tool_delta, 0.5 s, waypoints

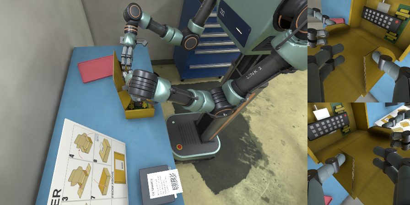R -94 474 547, -7 72 -69, -7 -69 -72, 48, tips 0 -33 145, 12 33 146, -12 33 146. L -76 473 429, -27 72 63, 27 69 -67, 49, tips 0 33 145, 12 -33 146, -12 -33 147. Base. Camera 662, 5 81 59, 100 -6 0

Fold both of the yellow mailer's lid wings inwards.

R519519463496506530496t500499500i500494500m500494500 L523487456503507470495t500500501i500506500m500506500 B500500500
